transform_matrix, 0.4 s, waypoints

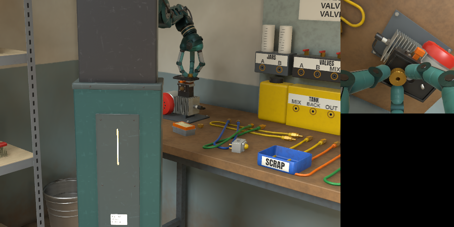R 535 -204 190, 0 1 -100, 59 80 1, 23, tips 0 -20 151, 18 10 152, -17 10 152. Base. Camera -1410 -170 505, 97 2 -24, 3 -100 1
matrix: -0.805 0.594 0.004 0.535 0.594 0.804 0.007 -0.204 0.001 0.008 -1.000 0.190; gripper: 0.023; thumb: 0.000 -0.020 0.151; index: 0.018 0.010 0.152; middle: -0.017 0.010 0.152
base: 0.000 0.000 0.000

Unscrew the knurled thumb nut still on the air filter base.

matrix: -0.732 0.681 0.000 0.535 0.681 0.732 -0.001 -0.204 -0.001 0.000 -1.000 0.190; gripper: 0.026; thumb: 0.000 -0.022 0.152; middle: -0.019 0.011 0.152
